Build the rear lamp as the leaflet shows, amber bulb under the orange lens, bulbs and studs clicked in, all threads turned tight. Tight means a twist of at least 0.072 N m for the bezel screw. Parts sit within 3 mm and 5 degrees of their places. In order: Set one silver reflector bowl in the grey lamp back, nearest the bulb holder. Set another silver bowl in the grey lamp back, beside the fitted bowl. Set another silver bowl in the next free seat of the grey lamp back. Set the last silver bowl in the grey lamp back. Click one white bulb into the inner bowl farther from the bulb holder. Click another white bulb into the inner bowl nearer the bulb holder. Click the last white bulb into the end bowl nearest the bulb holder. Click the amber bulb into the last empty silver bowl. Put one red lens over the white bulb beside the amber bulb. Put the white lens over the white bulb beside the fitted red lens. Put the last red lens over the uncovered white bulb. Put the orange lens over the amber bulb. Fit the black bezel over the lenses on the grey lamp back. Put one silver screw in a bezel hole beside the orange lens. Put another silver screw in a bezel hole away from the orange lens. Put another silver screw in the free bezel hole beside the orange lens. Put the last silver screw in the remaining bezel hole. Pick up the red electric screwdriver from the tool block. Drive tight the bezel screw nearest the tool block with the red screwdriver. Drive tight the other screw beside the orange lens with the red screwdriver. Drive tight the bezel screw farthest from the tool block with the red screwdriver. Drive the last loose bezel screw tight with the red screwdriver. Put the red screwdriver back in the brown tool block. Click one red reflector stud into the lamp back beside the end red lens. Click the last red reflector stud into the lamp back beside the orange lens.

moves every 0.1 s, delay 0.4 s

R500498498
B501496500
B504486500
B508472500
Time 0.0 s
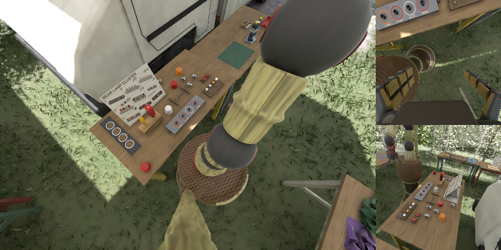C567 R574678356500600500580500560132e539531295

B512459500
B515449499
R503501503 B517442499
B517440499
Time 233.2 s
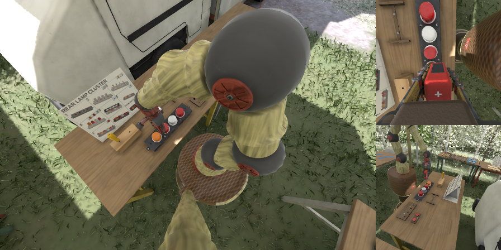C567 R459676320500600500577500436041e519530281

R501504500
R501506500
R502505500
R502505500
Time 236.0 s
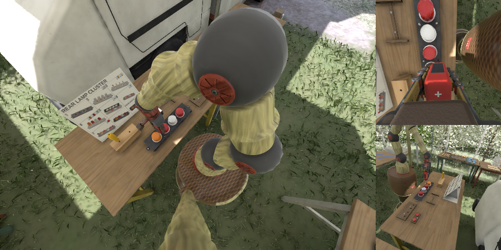C567 R458680321501600499577499436041e514532284

hold
hold
hold
R503506500
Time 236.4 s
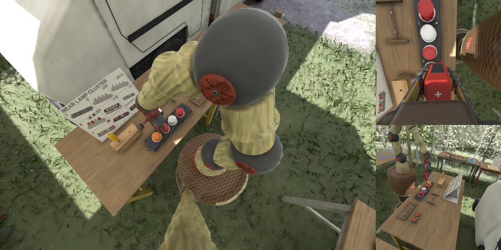C567 R458680321501600499577499436041e514532284

hold
hold
R502505499
hold
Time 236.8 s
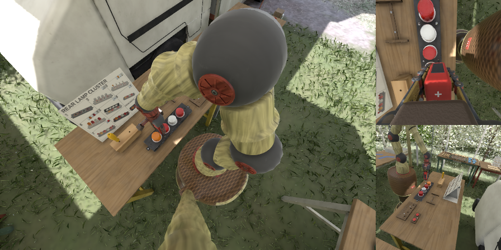C567 R458681321501600499577499436041e514532284

hold
hold
hold
R502506499
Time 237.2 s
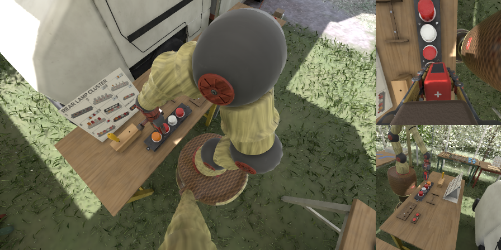C567 R458681321501600499577499436041e514532284

hold
hold
hold
hold
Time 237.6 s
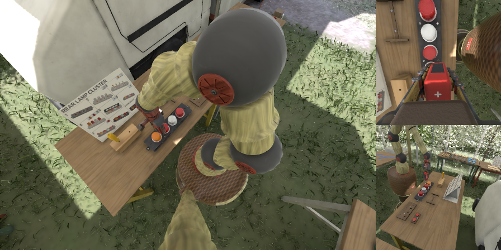C567 R458681321500600499578499437041e514532284

hold
hold
hold
hold
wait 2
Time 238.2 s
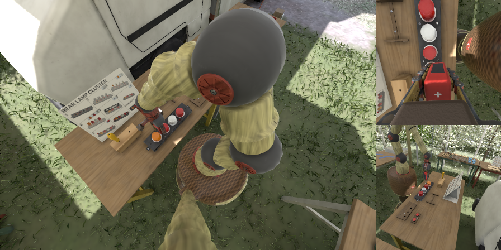C567 R458681321501600499577499437041e514532285

R502503500
R502500500
R502498499501500501500
R502496499501499501500
R502490500
R503483501
R508481505
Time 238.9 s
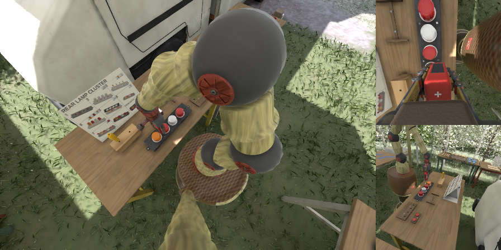C567 R458681321501600499577499436041e514532284

R515486511
R524492522
R532496530
R536498535500501499500
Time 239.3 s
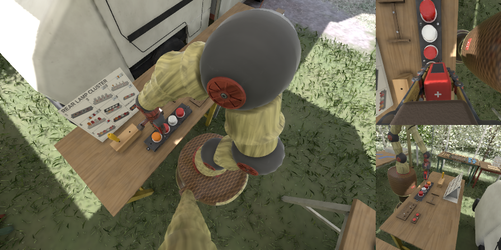C567 R459678320500600500578500437041e518531282

R536498538501501499500
R532498539501501499500
R527498538
R521499531
